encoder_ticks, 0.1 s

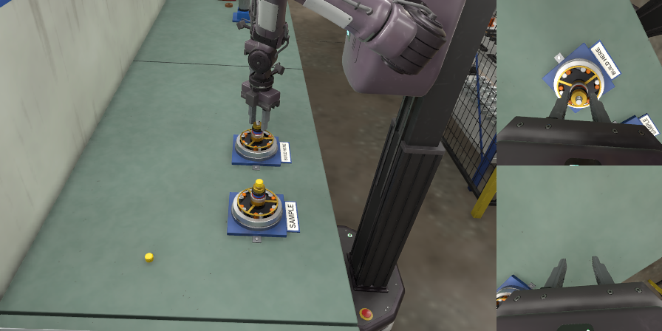R joints 113 77 -129 121 -73 -4 -14, 367 -342 122, 0 0 -100, -57 -82 0, 47. L joints 115 -3 -129 110 -44 11 -113, 355 -25 107, 0 -1 -100, -75 66 0, 38. Torso joints 770. Base. Camera 377 1003 762, 0 -78 -62, -100 -4 5
3336,2923,575,3421,1222,1998,1888,47,3357,2012,576,3297,1551,2175,764,38,770,0,0,2048

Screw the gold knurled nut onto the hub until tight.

3338,2924,575,3422,1220,1999,1888,47,3323,2038,610,3295,1499,2151,1041,38,770,0,0,2048
